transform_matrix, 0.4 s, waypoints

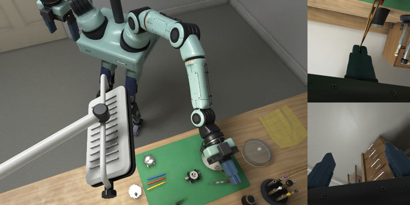R 295 34 270, 0 0 -100, 0 100 0, 94. L 479 759 87, 65 73 -19, -74 67 0, 1. Camera 782 622 828, -51 -24 -82, -43 90 0
right matrix: -1.000 0.000 0.003 0.295 0.000 1.000 0.000 0.034 -0.003 0.000 -1.000 0.270; gripper: 0.094
left matrix: -0.132 -0.745 0.654 0.479 -0.143 0.667 0.731 0.759 -0.981 0.003 -0.194 0.087; gripper: 0.001

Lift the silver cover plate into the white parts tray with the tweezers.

right matrix: -1.000 0.000 0.000 0.295 0.000 1.000 0.000 0.034 0.000 0.000 -1.000 0.270
left matrix: -0.132 -0.744 0.654 0.481 -0.143 0.668 0.731 0.759 -0.981 0.003 -0.195 0.086; gripper: 0.000
